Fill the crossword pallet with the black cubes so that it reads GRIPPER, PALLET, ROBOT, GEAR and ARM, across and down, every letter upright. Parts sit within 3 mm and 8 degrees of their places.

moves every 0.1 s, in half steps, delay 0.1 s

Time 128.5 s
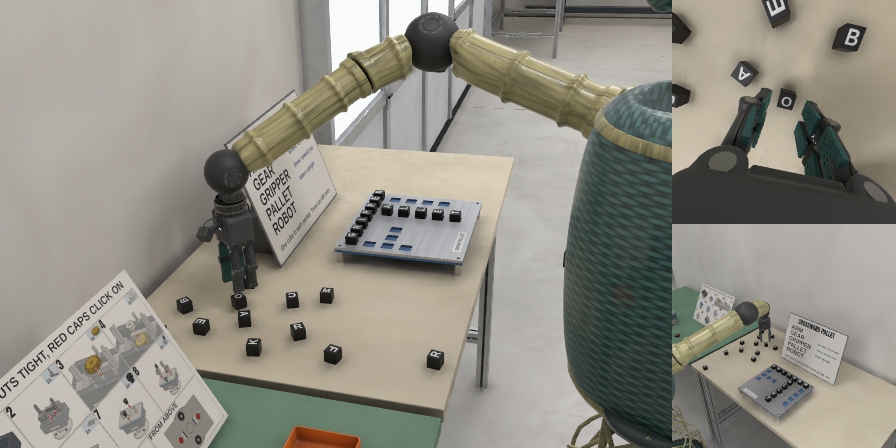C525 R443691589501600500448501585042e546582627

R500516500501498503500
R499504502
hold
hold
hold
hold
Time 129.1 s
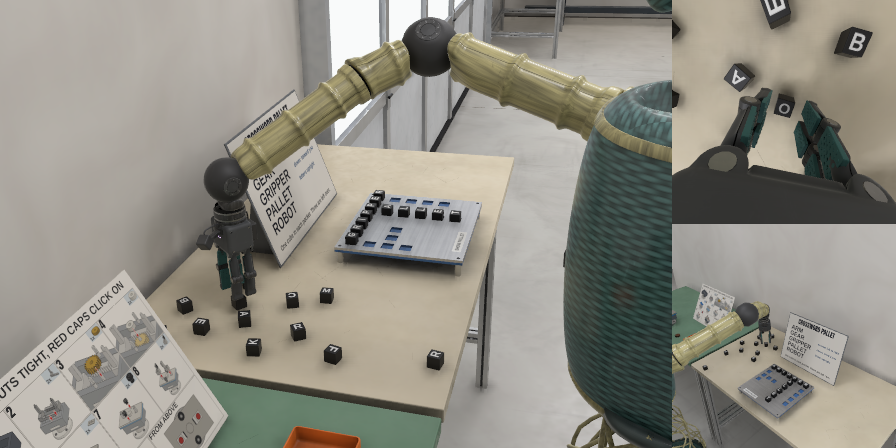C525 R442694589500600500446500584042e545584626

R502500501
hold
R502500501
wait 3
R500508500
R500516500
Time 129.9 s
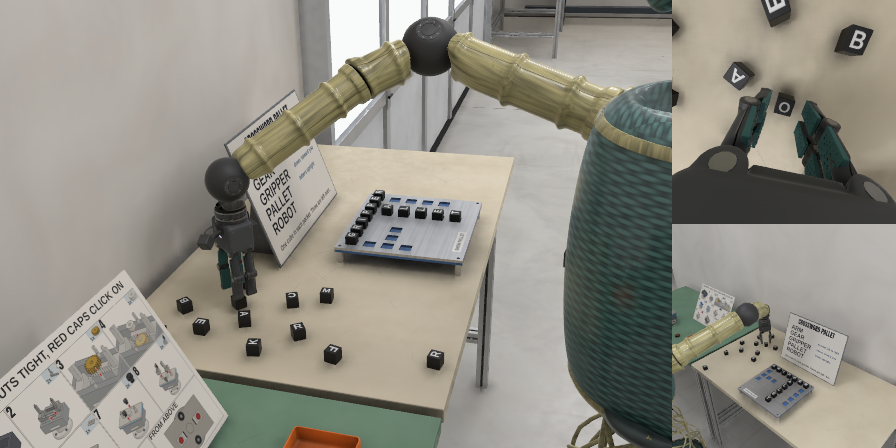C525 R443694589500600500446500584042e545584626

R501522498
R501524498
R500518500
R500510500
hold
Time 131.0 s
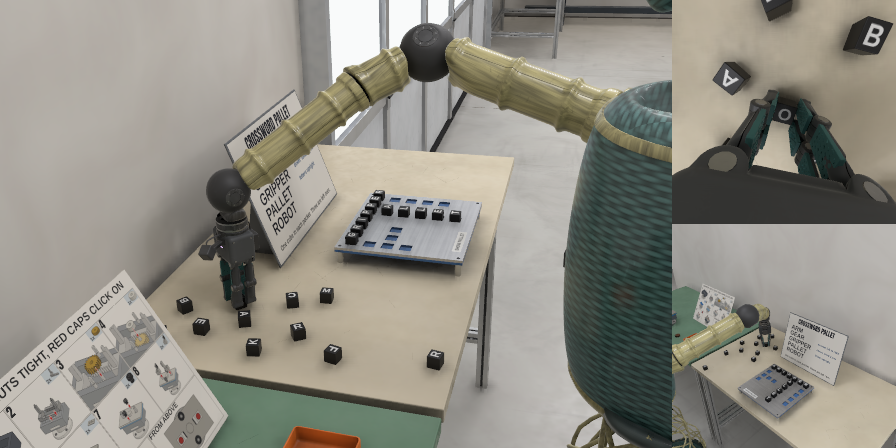C525 R443699589500600500446500584024e544587626

R500490500e503500504
R500472500e506492506
R507442504500498500500e518468509
R519414508500490500500e532448517
R540406523500476500500e549444535
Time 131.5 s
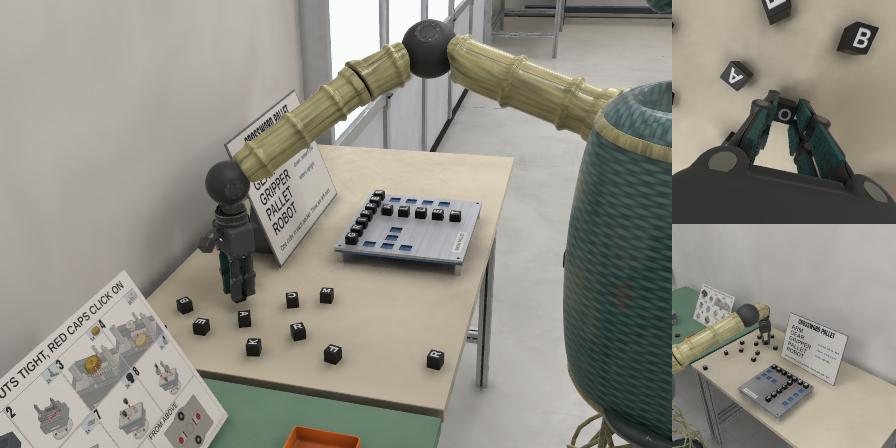C525 R443693590500600500446500584024e546584627

R560424548500462500500e566454558
R576452570498452499500e579470576
R584478586499446497500e584488584
R585496595501444498500e588504586
R583500599501446498500e591508580
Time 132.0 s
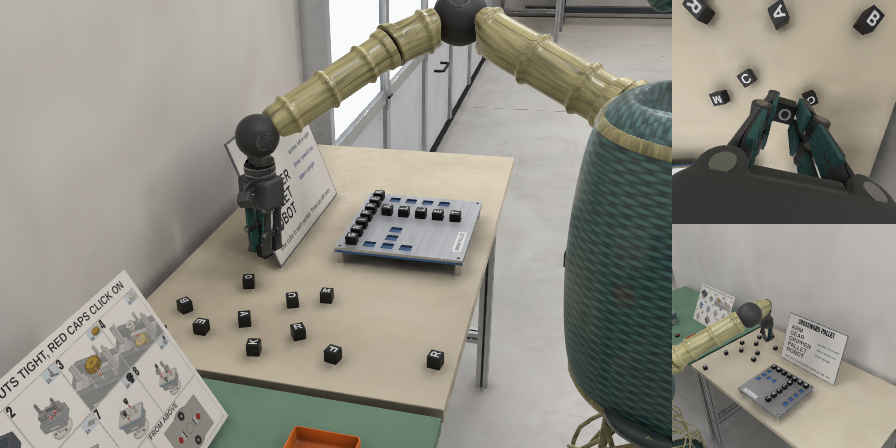C525 R460676604499600500420499560024e565573644

R583500599501446498500e594510575
R582500601501446498500e596512572
R582502601501446498500e597516565
R580502600500446500500e598518559
R580502600500446500500e600520556
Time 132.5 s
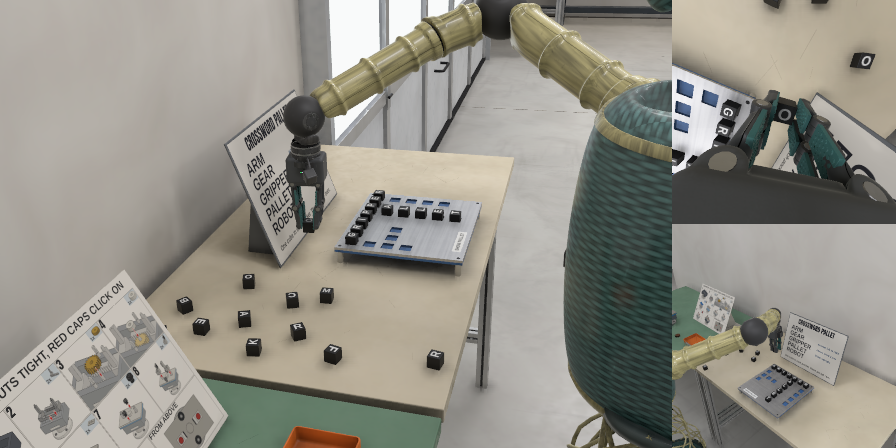C525 R482676631500600500401500513024e590576664

R580498600501446498500e599520548
R580498600503446499500e597524543
R579500599503446499500e598522537
R580498600501446498500e597522531
R580500597501446498500e594526528
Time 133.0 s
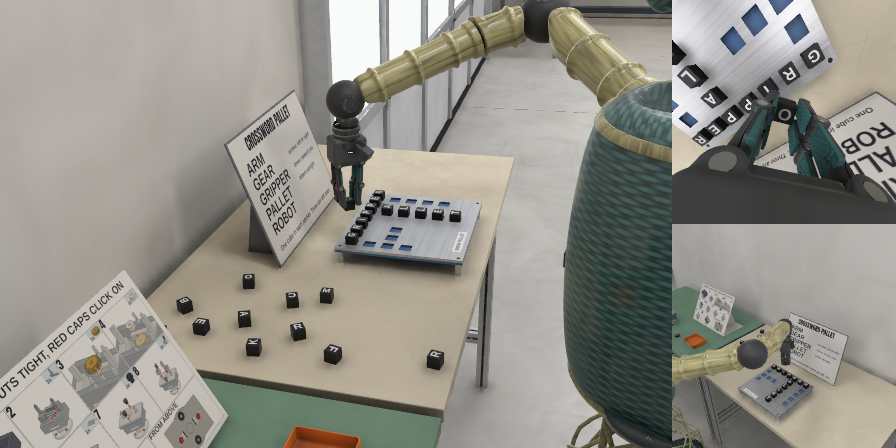C525 R504677659500600500407500462024e618582677

R580502597500446500500e594528523
R576504595502446501500e588528518
R570510585503446499500e572530514
R557522571503446499500
R541532554503450499500
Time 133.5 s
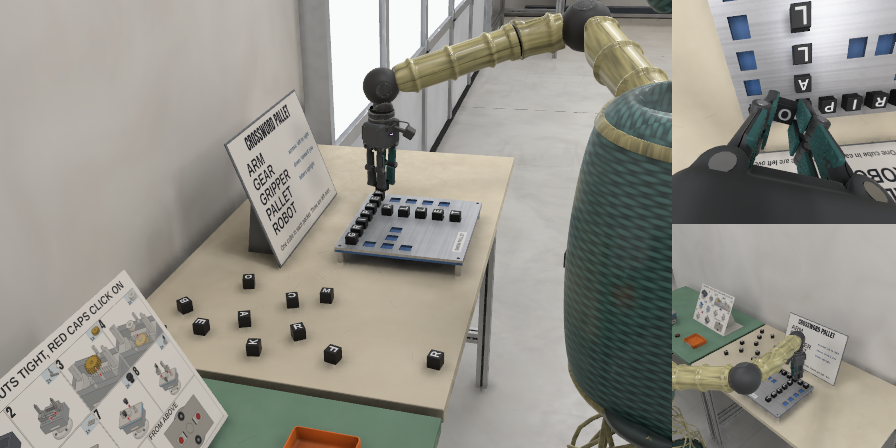C525 R525678685499600499438499422024e642590683

R527534535501456498500
R514528516500468500500
R504522505502484501500
R501514498
R499508497
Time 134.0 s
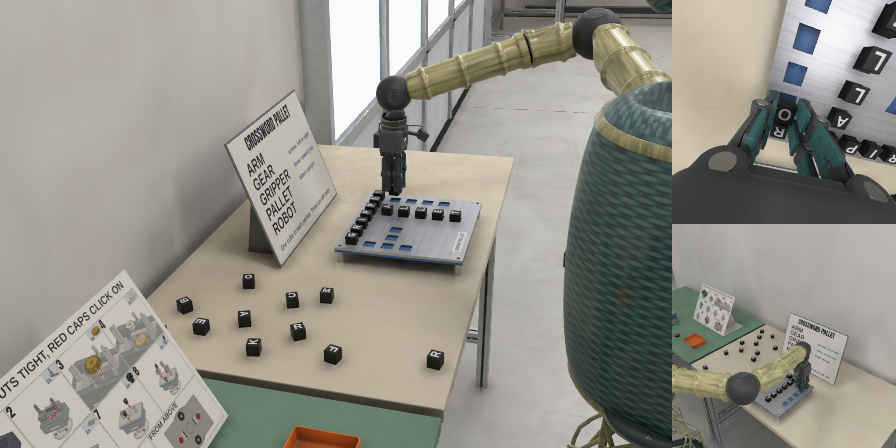C525 R532686694500600500468500405024e648595684

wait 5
R499498497
hold
hold
hold
R500502496499500497500
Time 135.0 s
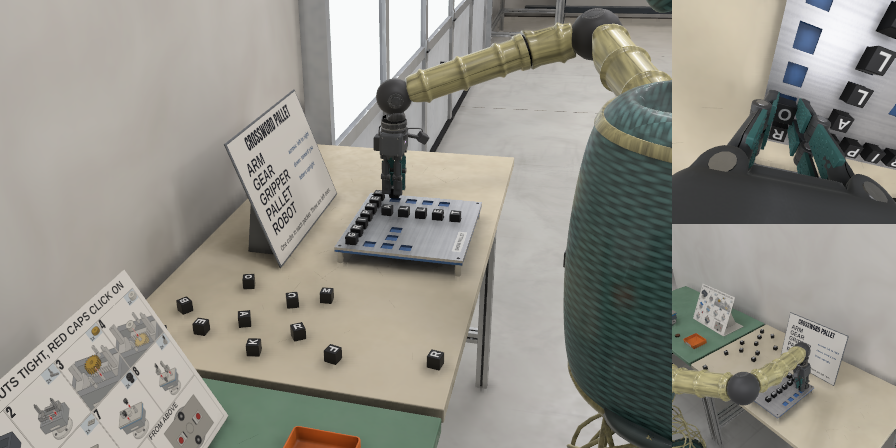C525 R532687693500600500468500405024e648595684

R500506496500500496500
R499512497
R499512497e496512503
R501512498
R500510500
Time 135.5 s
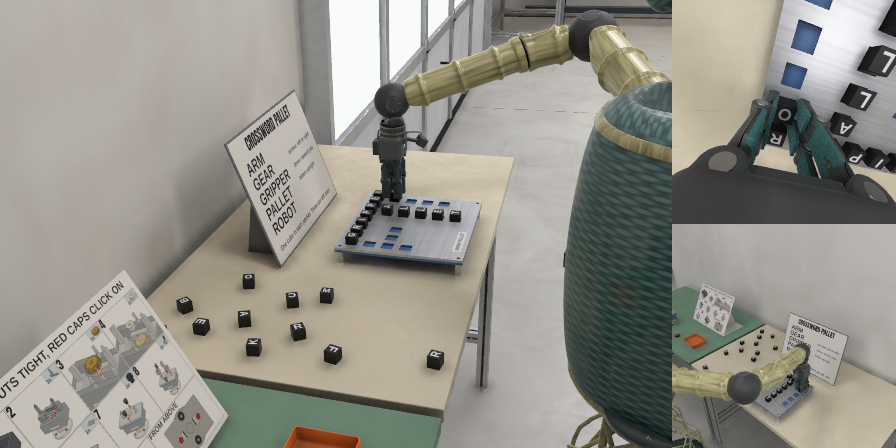C525 R532690693502600500468501405024e646596685

hold
hold
R499498497500500500518
hold
hold
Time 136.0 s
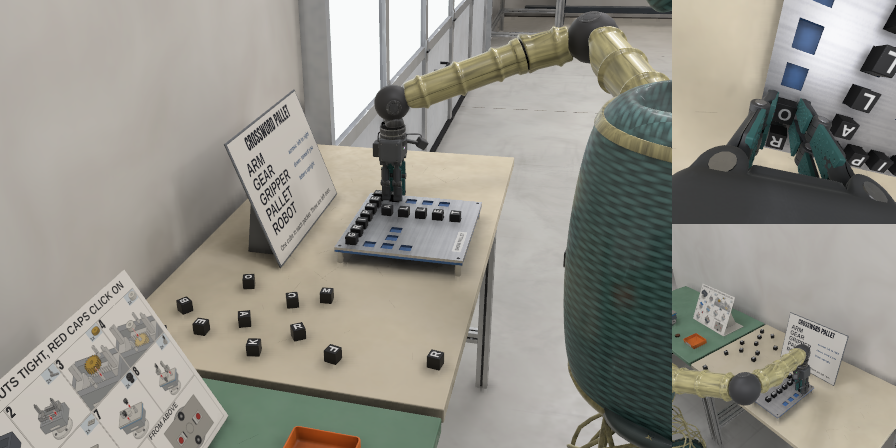C525 R532691693502600500468501405034e646597685

hold
R501496498
R501484498
R499466497
R492444489500504500500
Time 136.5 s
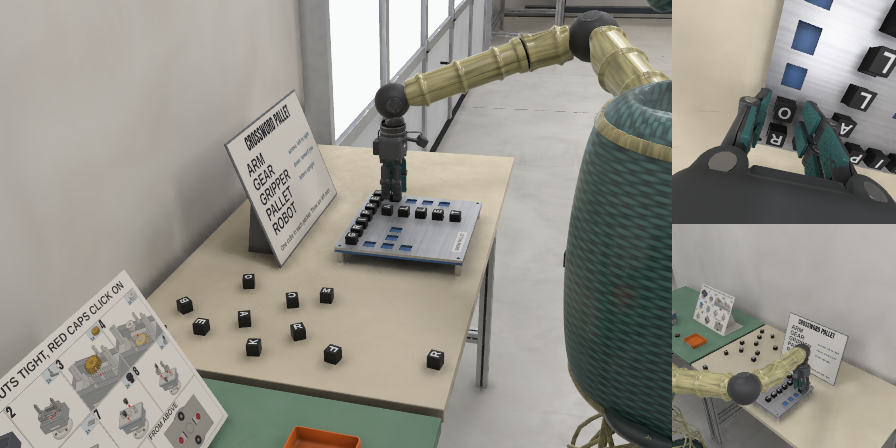C525 R532688693502600500468501405042e646596685

R483432477500510500500
R465448452501522498500e470474493
R447474429499534497500e447478492
R433494414498540499500e429478489
R426498406500542500500e422476485
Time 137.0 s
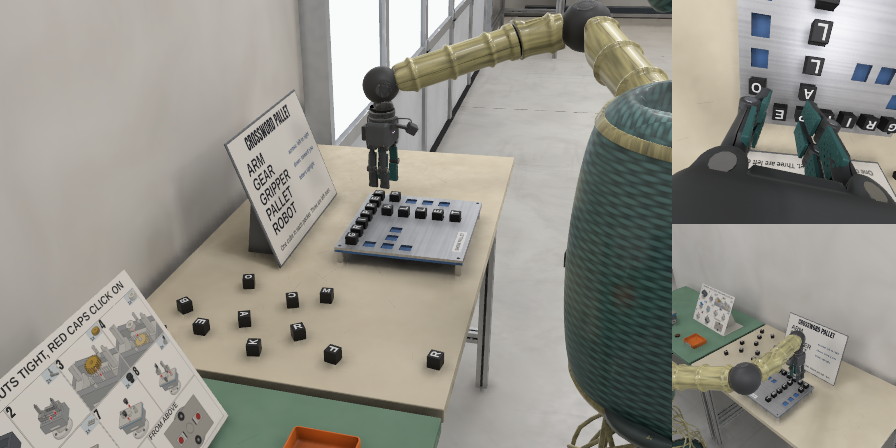C525 R523677681502600500450501413042e641590683

R425498399500544500500e413476481
R423498398499542502500e410476477
R422498399499542502500e412476473
R424500400499542502500e408480469
R424500400499542502500e406482463
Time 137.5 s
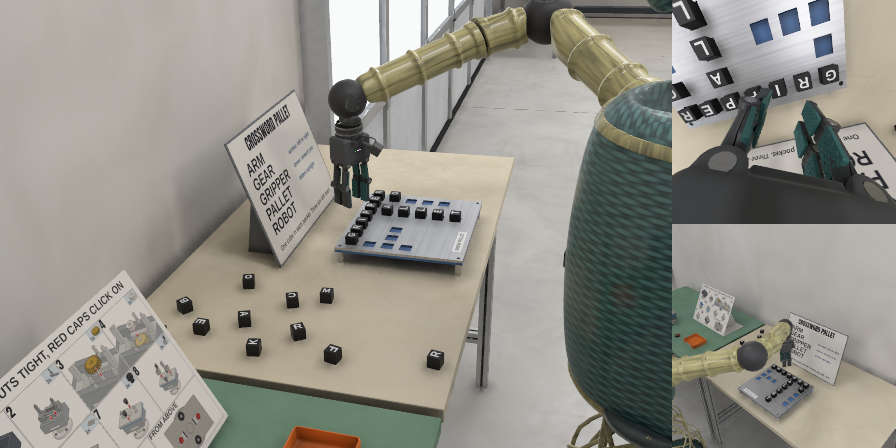C525 R502676654501600499420501440042e617583677

R424500400500542500500e406482459
R424500400500542500500e406484454
R424500400499542502500e408486451
R424498400499544502500e409486445
R424498400499544502500e410484438
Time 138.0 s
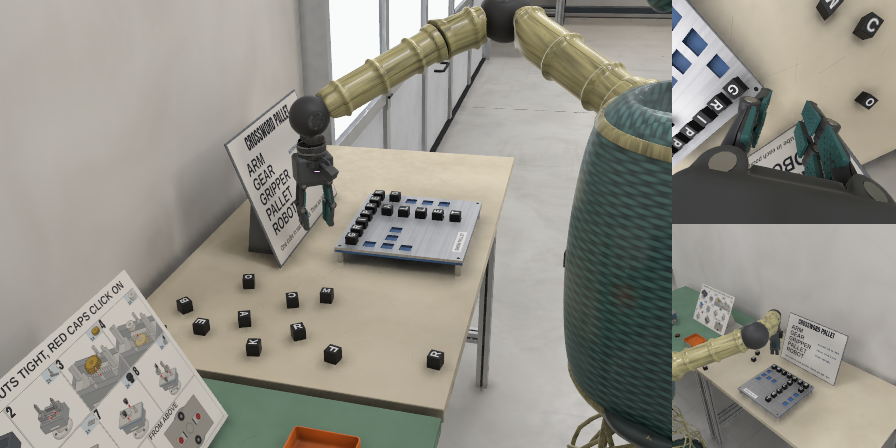C525 R481677627501600499403501477042e591578665

R424498400499542502500e411488434
R423498402500542500500e412494430
R418500406500542500500e413500426
R413502413500542500500e413506422
R403500423499542502500e415512418
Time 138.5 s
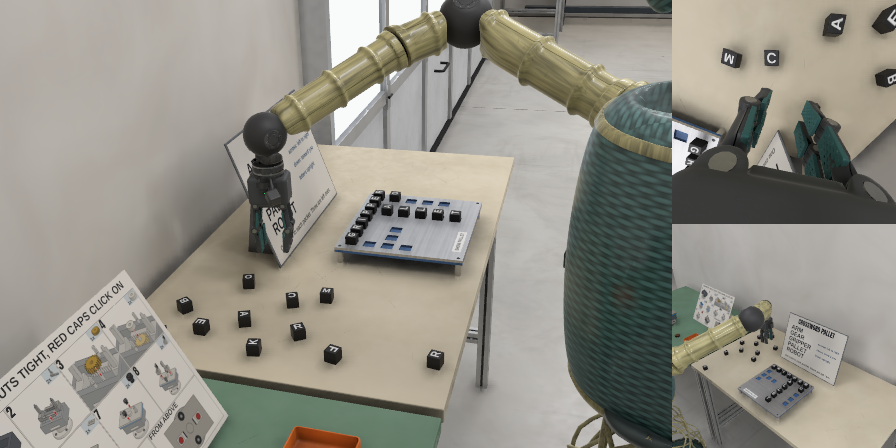C525 R460676601501600499401501517042e566576646

R397500434501542503500e416520414
R390506450502542501500
R384516467502542501500
R388532485501542503500
R402548500501542503500e437578428
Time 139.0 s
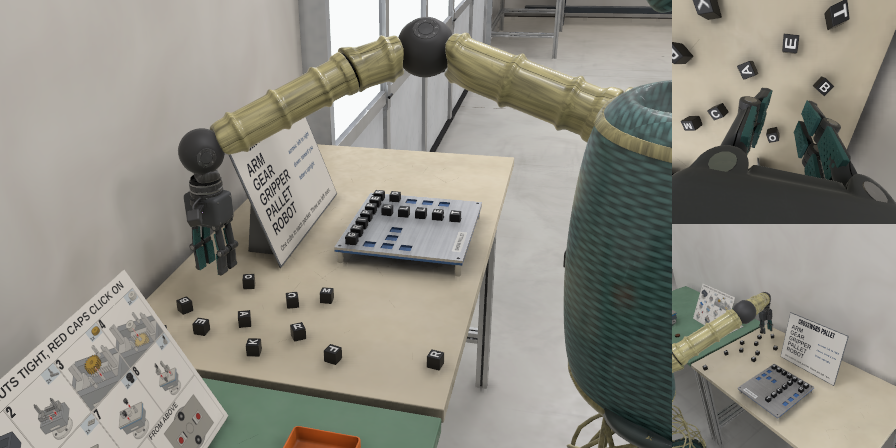C525 R430679586501600500416501554042e542583621

R426554508501542503500
R448554508501538503500
R469544506501528503500
R486534504502516501500
R496518507
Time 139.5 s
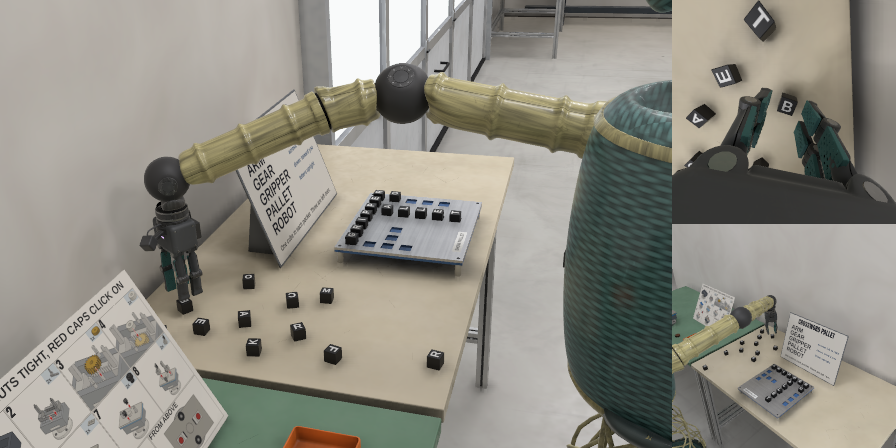C525 R415692586501600499438501578042e530601605

R501510503
hold
hold
hold
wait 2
R501500503
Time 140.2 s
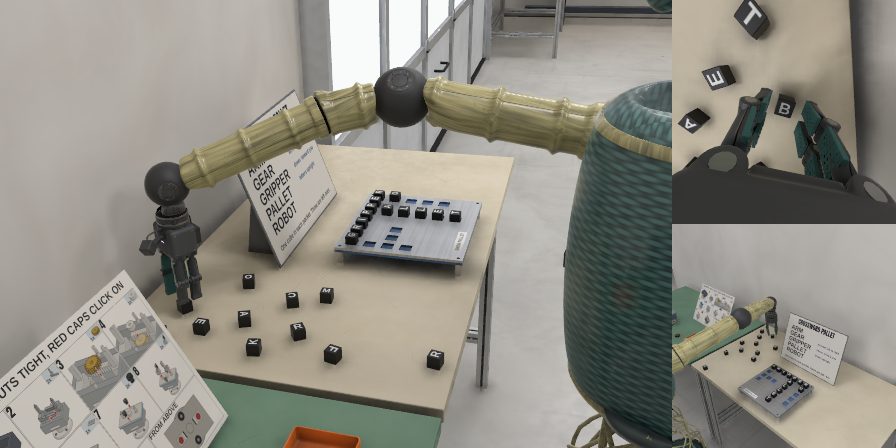C525 R415694587500600500439500579042e529603604

hold
hold
hold
R502508501500504500500
R501516503
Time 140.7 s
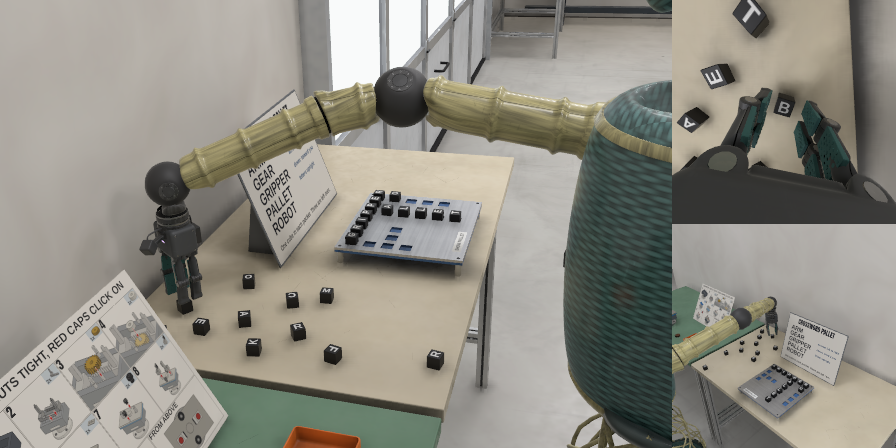C525 R415694587500600500439500579042e529603605

R501522503500502500500
R500522500
R501518498
R501510498
hold
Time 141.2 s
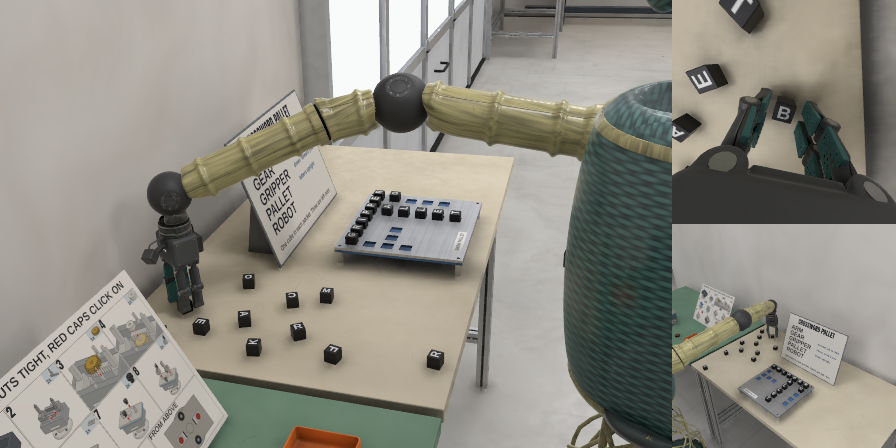C525 R415699588500600500441500580042e529606604

R500500500
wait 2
R500500500500500500460
R500500500500500500460
R500500500500500500460
hold
